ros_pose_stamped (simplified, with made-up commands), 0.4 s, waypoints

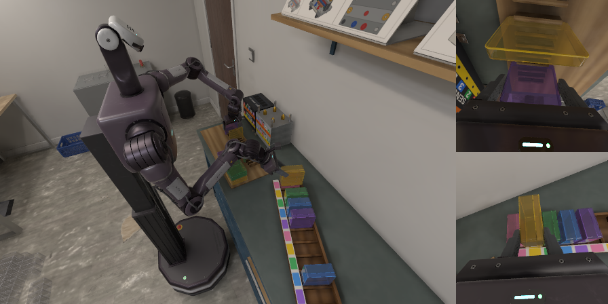R 577 -161 201, 68 -19 -71, -26 -97 0, 41. L 482 420 83, -5 40 -92, -99 -13 0, 98. Base. Camera 225 -732 943, 13 72 -68, 96 -27 -10
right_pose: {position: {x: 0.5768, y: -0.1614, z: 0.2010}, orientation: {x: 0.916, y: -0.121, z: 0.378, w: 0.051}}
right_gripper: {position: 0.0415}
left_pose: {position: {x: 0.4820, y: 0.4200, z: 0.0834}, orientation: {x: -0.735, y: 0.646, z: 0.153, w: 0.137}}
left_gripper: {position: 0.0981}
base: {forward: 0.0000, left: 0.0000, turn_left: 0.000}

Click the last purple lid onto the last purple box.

right_pose: {position: {x: 0.5851, y: -0.1632, z: 0.1510}, orientation: {x: 0.915, y: -0.121, z: 0.381, w: 0.052}}
right_gripper: {position: 0.0374}
left_pose: {position: {x: 0.4799, y: 0.4130, z: 0.1737}, orientation: {x: -0.743, y: 0.653, z: 0.106, w: 0.100}}
left_gripper: {position: 0.0890}
base: {forward: 0.0002, left: 0.0000, turn_left: -0.001}
